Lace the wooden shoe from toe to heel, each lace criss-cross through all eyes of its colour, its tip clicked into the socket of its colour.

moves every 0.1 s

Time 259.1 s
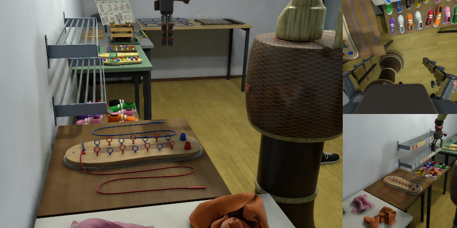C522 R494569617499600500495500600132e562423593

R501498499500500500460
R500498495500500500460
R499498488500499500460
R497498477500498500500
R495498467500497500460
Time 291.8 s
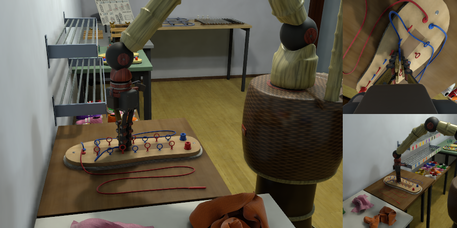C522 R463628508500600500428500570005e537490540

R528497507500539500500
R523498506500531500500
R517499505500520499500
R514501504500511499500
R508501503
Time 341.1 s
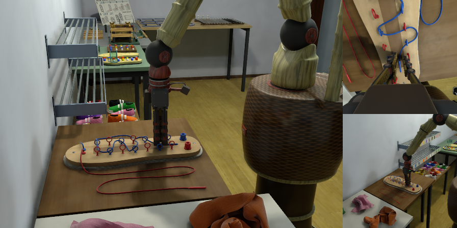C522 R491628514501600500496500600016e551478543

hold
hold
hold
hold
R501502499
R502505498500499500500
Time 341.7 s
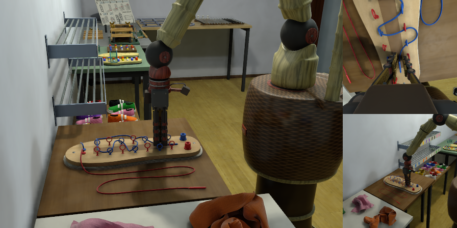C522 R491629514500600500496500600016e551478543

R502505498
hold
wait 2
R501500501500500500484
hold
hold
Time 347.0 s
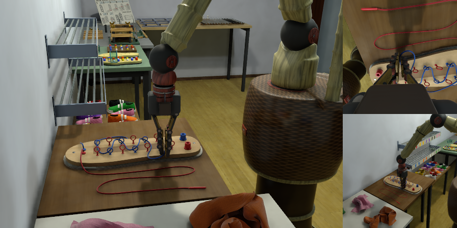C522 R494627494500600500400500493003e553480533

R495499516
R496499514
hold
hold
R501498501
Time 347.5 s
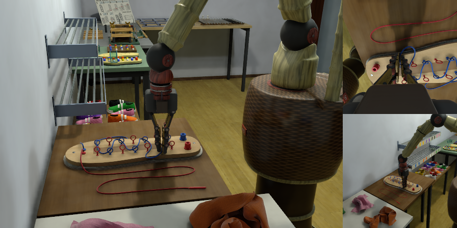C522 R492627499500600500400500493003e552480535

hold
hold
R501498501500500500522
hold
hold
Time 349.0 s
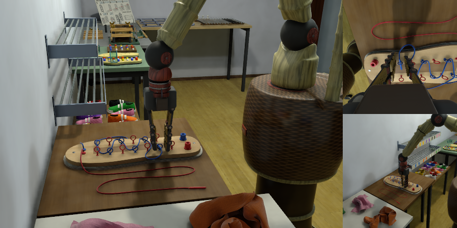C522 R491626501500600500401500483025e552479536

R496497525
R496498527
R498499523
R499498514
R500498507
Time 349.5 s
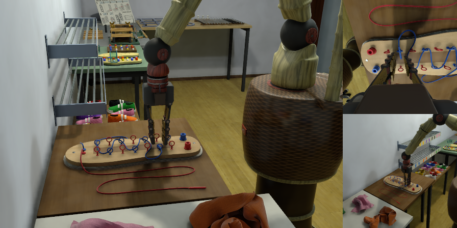C522 R489626511500600500401500483025e551478542

hold
hold
hold
hold
hold
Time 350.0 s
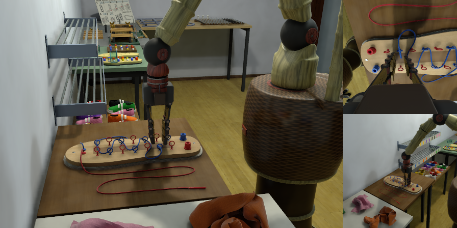C522 R489626511500600500401500483025e551478542

hold
hold
hold
R500500500500495500488
R499501500500491500500
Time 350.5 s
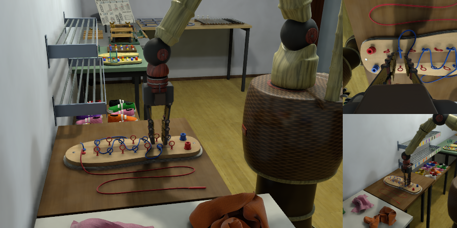C522 R489626511500600500402500479025e551478542

R499502500500491500500
R499503500500493501500
R500505500
R501507500
hold
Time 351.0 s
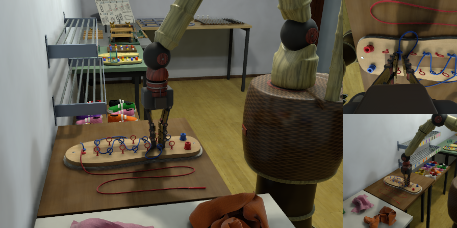C522 R488629511500600500404500471013e550480541

hold
hold
hold
R500498501500500500487
hold
hold
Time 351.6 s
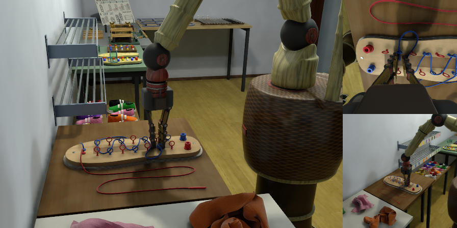C522 R488629511500600500404500471013e549480541

hold
hold
hold
hold
hold
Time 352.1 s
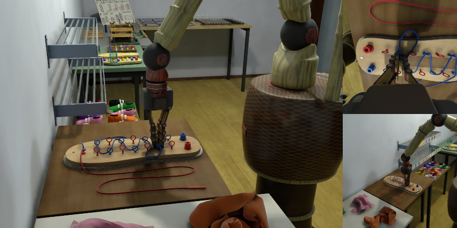C522 R488629511500600500404500471005e549480541

hold
R501498503500505500500
R501497506500512500500
R502496508500517500500
R503496508500520500500
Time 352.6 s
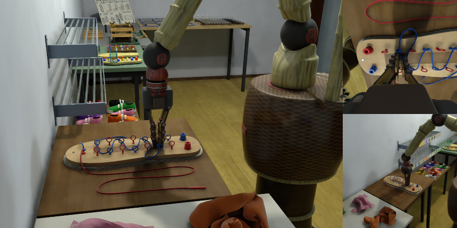C522 R488629512500600500401500484005e550479542

R507497506500524500500
R512498504500528500500
R517497503500535500500
R520497503500541500500
R525498505500544500500
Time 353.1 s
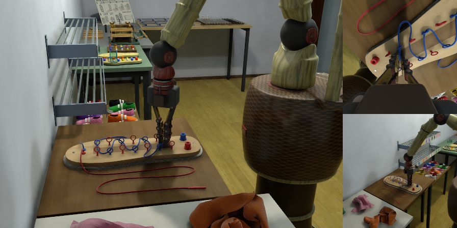C522 R494628514500600500407500537005e553477543

R529499506500544500500
R531498507500542499500
R529498507500540499500
R524498507500534499500
R520499506500527500500
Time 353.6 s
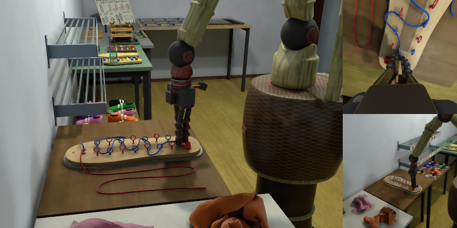C522 R508628517500600500453500588005e560472544

R515499504500517500500
R513501504500509500500
R508501503
hold
R501499501500500500500
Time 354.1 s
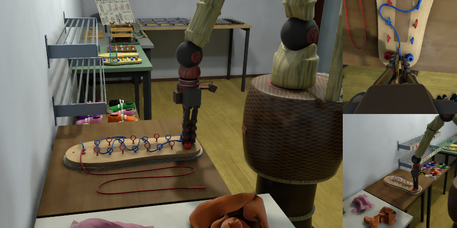C522 R513629518500600500468500595005e562471545

hold
hold
R501498501500500500510
hold
hold
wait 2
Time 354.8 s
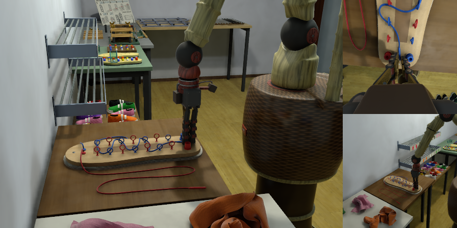C522 R513629518500600500469500595010e562471545

hold
hold
hold
R497497500
R492495498
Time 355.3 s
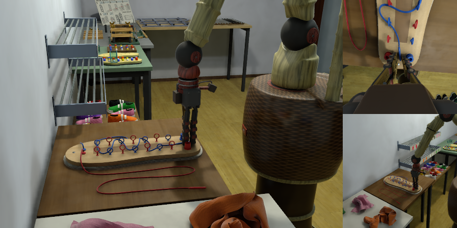C522 R512629518500600500469500595016e562471545

R483494495
R474495491
R465495488
R460495485
R478500493
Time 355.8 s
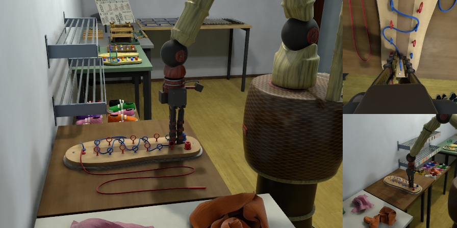C522 R501628514502600501469500595016e556475543

R495500499
hold
hold
R501498501
hold
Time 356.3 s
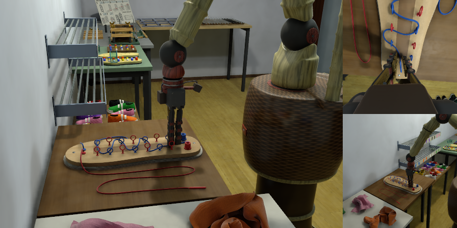C522 R501628514500600500469500595016e556475543

hold
hold
hold
hold
hold
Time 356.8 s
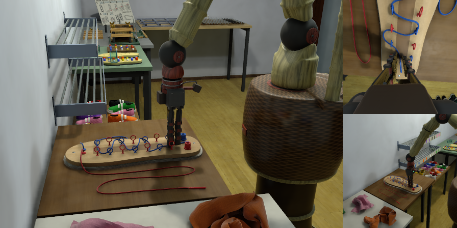C522 R500628514500600500469500595016e556475543

hold
hold
hold
hold
hold
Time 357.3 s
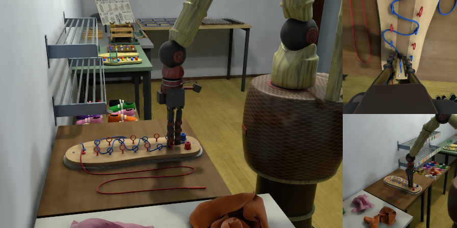C522 R500628514500600500469500595016e556475543

hold
hold
hold
R503502501500498500500
R504505501500496500500
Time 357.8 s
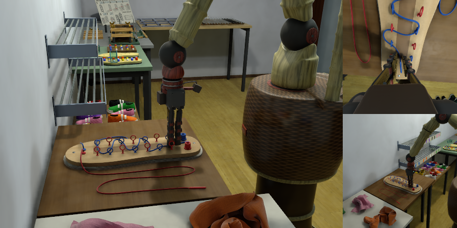C522 R501629514500600500467500594016e556475543

hold
hold
hold
hold
hold
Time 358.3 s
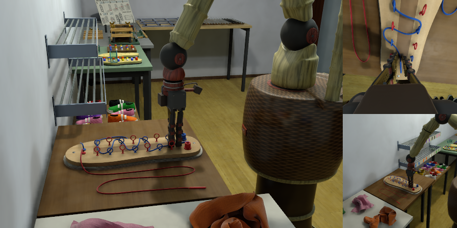C522 R501629514500600500465500594016e556476542

hold
R501499500500500500492
R501499500500500500492
R501499501500499500492
hold
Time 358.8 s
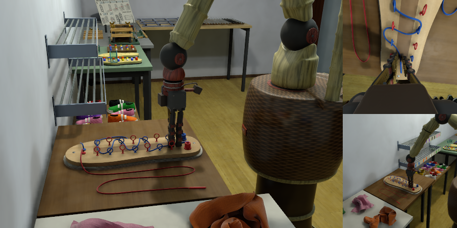C522 R501629514500600500465500594015e556476542

hold
R501499501500500500487
hold
hold
hold
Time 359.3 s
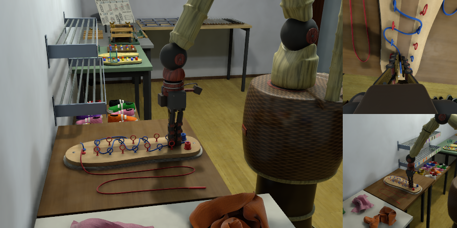C522 R501630514500600500465500594006e555476542

hold
hold
hold
hold
hold
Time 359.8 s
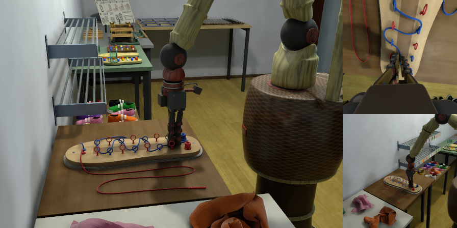C522 R501630514500600500465500594003e555476542

R501494500
R501487500
R500479501
R501475504
R500477508499499500500
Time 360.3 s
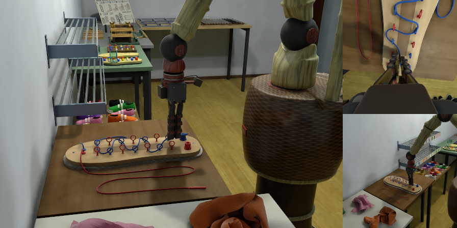C522 R501622514500600500465500594003e559472544

R500484516500498500500
R500493525500496500500
R500499535500495500500
R501505542
R501511544500500500500
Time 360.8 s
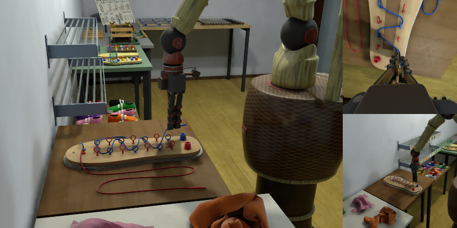C522 R501621530500600499459501591003e560469552

R502516541501503500500
R502516538501506500500
R500512536501511500500
R497506535501518500500
R495502532501522500500
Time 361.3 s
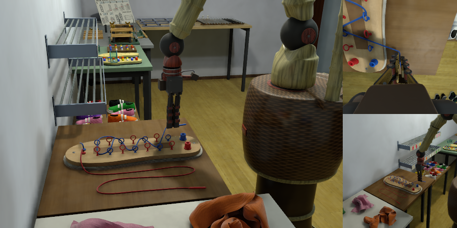C522 R500628548501600499477501597003e556471560

R494500527501523501500
R495499517501524501500
R496498506502527500500
R497498497501532500500
R496497490501539500500
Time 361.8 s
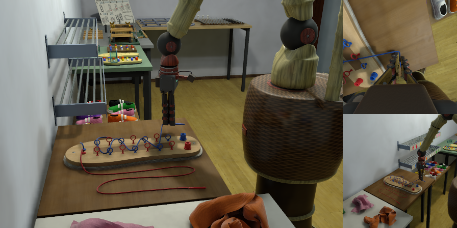C522 R498628552500600500525500597003e555472563

R496496487500544501500
R496495485500547501500
R497496484500547500500
R496497483500547500500
R496498483499544500500
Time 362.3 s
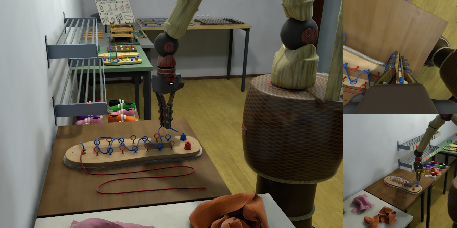C522 R495627544500600501587499549003e554472559

R496498484499539501500
R497497488500531501500
R499497492500522500500
R500498496499514500500
R500499499
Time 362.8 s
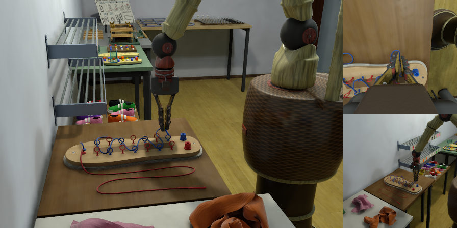C522 R494626539500600500600500509003e554473556

hold
R501498501500500500500
hold
hold
hold
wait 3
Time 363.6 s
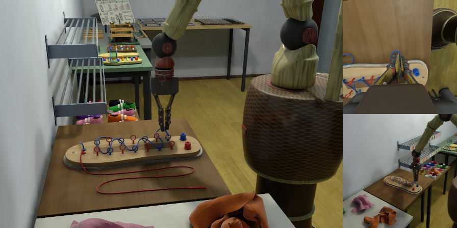C522 R494626539500600500600500509003e554473556

hold
hold
hold
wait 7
R501499495500501500500
R501500488500502500500
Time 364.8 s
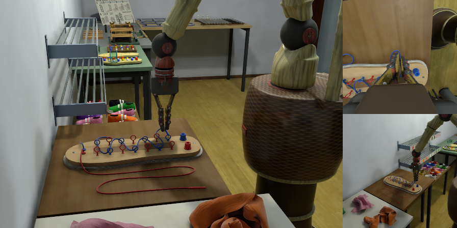C522 R494626538500600500600500508003e553473556

R503500483
R505500481
R506500482
R505500486
R503499492
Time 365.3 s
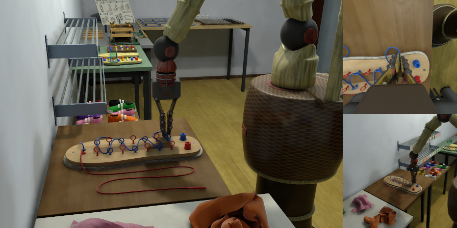C522 R495627529500600500600500507003e554474551

hold
hold
hold
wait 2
R501499501500500500519
hold
